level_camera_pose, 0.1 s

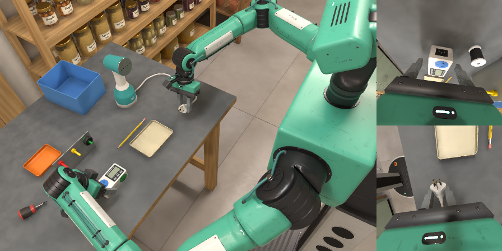R -62 943 816, -5 96 -27, -85 10 52, 28. L -344 965 498, 28 87 41, -83 1 56, 85. Base. Camera 1863, -4 79 61, 100 5 0
R485736454495596473415510552028 L414741374528587541417501556085 B500500500

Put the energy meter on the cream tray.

R485736454495596473415510552000 L415746376528587541417501556085
